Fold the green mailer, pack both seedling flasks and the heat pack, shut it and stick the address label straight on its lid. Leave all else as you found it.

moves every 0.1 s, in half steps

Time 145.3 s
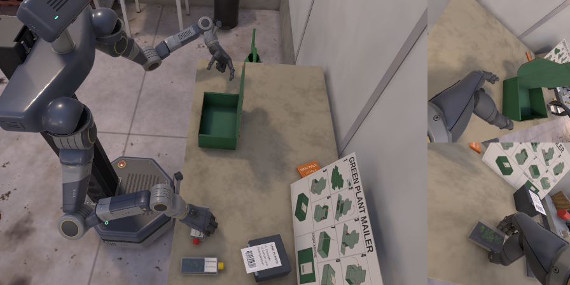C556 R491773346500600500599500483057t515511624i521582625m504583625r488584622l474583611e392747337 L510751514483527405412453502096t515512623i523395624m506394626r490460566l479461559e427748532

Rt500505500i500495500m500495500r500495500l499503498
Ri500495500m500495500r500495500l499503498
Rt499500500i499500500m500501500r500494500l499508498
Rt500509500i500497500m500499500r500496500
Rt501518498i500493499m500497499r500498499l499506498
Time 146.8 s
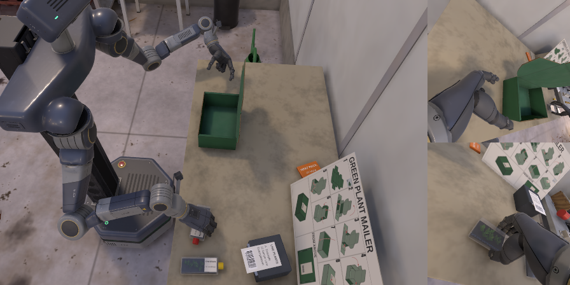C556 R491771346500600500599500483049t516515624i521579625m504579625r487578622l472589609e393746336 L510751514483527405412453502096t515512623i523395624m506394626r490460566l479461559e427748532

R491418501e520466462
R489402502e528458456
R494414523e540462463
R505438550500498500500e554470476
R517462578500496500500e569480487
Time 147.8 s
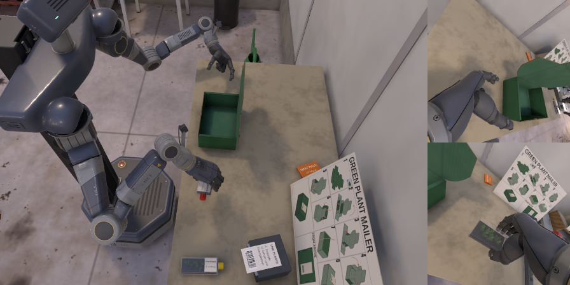C556 R497746379500600499599500488049t516515624i521579625m504579625r487578622l472588609e425733330 L510751514483527405412453502096t515512623i523395624m506394626r490460566l479461559e427748532

R513496607e589486546
R513496607500498500500e588484554
R513496607e584484563
R513496607502496499500t499522496l500499500e577482571
R513498607e571482575
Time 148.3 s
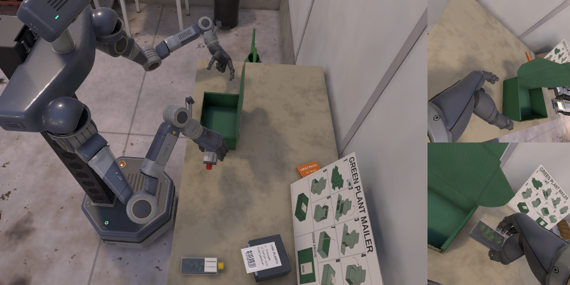C556 R501745409500600500600500490049t516515624i521579625m504579625r487578622l473587609e449728345 L510751514483527405412453502096t515512623i523395624m506394626r490460566l479461559e427748532

R512500606e564482580
R512502606e556482585
R510504607e548482588
R510506607e539482592
R509506605e531482592
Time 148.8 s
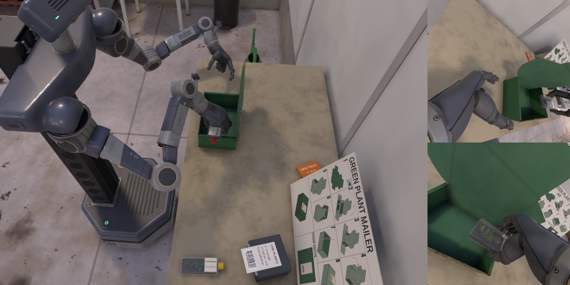C556 R505747438500600500600500491049t514515624i521579625m504579625r487578622l472586609e463723369 L510751514483527405412453502096t515512623i523395624m506394626r490460566l479461559e427748532

R509506605e525478594
R509506605e518476594
R506502573
R500500529
hold
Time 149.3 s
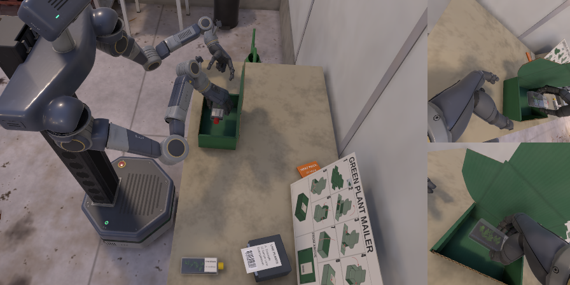C556 R508748461500600500600500491049t514515624i521579625m504579625r487578622l472586609e468719388 L510751514483527405412453502096t515512623i523395624m506394626r490460566l479461559e427748532

hold
R499498496500500500500
hold
hold
R496498498
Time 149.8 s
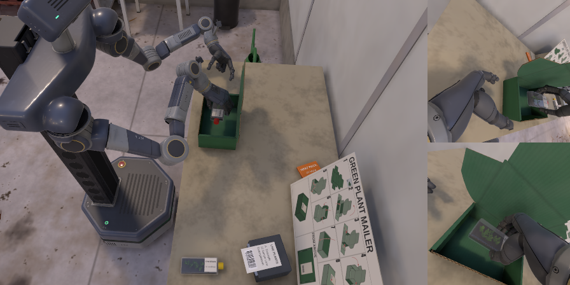C556 R508748460500600500600500491049t514515624i521579625m504579625r487578622l472586609e468719388 L510751514483527405412453502096t515512623i523395624m506394626r490460566l479461559e427748532

hold
hold
Rt502522496i499487498m501494499r501496499
hold
hold
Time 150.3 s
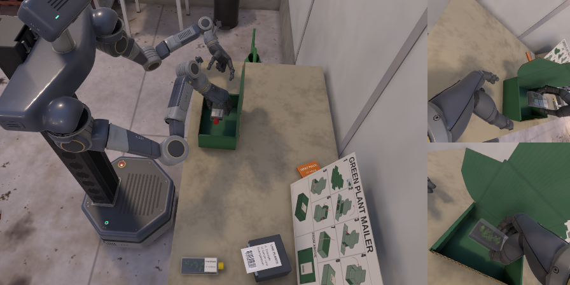C556 R508748460500600500600500491049t515515624i521579625m504579625r488578621l472586609e468719387 L510751514483527405412453502096t515512623i523395624m506394626r490460566l479461559e427748532

hold
R499536503
R501576509
R498588508
R498580504e484530501
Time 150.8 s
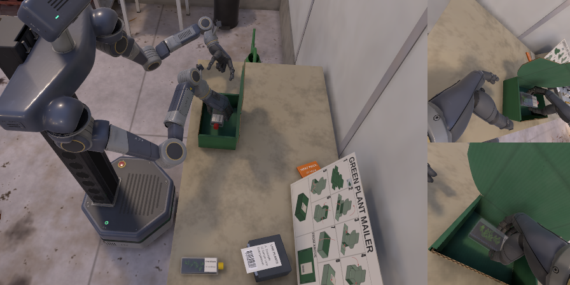C556 R508761462500600500600500491049t515515624i521579625m504579625r488578621l472586609e465725388 L510751514483527405412453502096t515512623i523395624m506394626r490460566l479461559e427748532

R498564501e487522499
R497548499t500517497i499490499m500496499r500498500e490516500
R497526499t500506500i500497500m500499500r500499500
Rt500499500i500501500m500501500r500501500l500501500
Rt500498500i500502500m500502500r500502500l500502500
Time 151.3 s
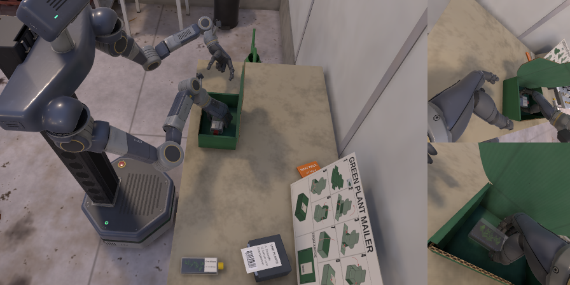C556 R508771462501600500600499491051t515513624i521580625m504579625r488578621l472587609e463728388 L510751514483527405412453502096t515512623i523395624m506394626r490460566l479461559e427748532

Rt500497500i500503500m500503500r500504500l501501500
Rt500496500i500504500m500504500r500505500l500502499
Rr500505500
R498498497l500501500
Rl500498501
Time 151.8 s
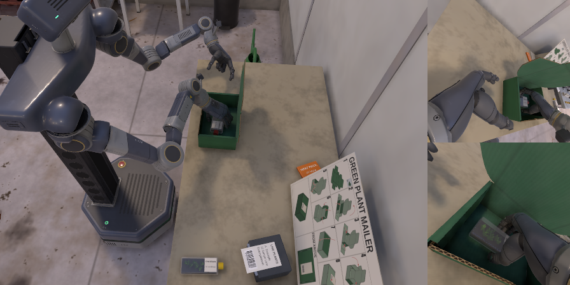C556 R508772462500600500600500491060t515509624i521584625m504584625r488585621l472590609e462729387 L510751514483527405412453502096t515512623i523395624m506394626r490460566l479461559e427748532

hold
Rl499500500
Rl500500499
hold
Rl500499500
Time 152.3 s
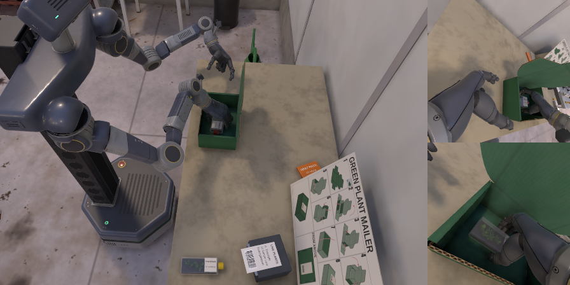C556 R508772462500600500600500491060t515509624i521584625m504584625r488585621l472587609e462729387 L510751514483527405412453502096t515512623i523395624m506394626r490460566l479461559e427748532

hold
hold
hold
hold
R498498497
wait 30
R497460499
R496422498t500496500i500504500m500505500r500504500l500504499
R493402493
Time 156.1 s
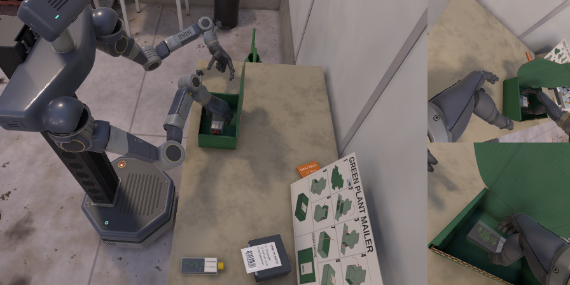C556 R508767462500600500600500491061t515509624i521585625m504584625r488585621l472587609e464726388 L510751514483527405412453502096t515512623i523395624m506394626r490460566l479461559e427748532

R492402481l501500500e521460495
R491420458t500498500i500502500r500502500l501499501e517468472
R490446432
R486472408l500501500
R484488392l500502499
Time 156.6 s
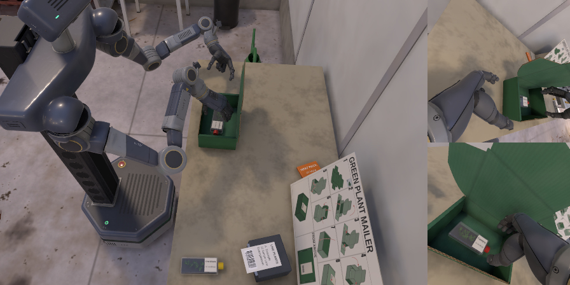C556 R505746448500600500600500491070t515504624i521589625m504589625r488590622l473590609e466722377 L510751514483527405412453502096t515512623i523395624m506394626r490460566l479461559e427748532

R484494388e470518407
R485496389e464514408
R485496389498506501500l499503499e457516416
R487496388498514501500e454518425
R489498389500524500500e453516435
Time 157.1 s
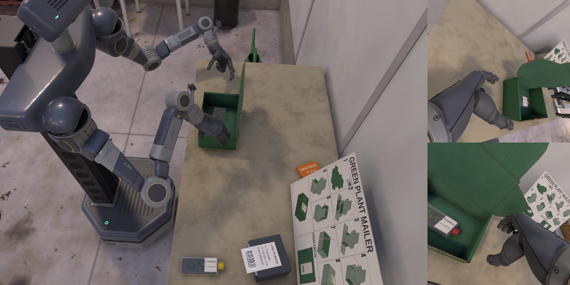C556 R502745418500600500599500486070t515504624i521589625m504589625r488590621l473589609e455727353 L510751514483527405412453502096t515512623i523395624m506394626r490460566l479461559e427748532

R489500389500532500500e453514445
R491498387498536501500e453512452
R492498389498538501500e453510457
R492500389500538500500e452510462
R491500387500538500500e451508461
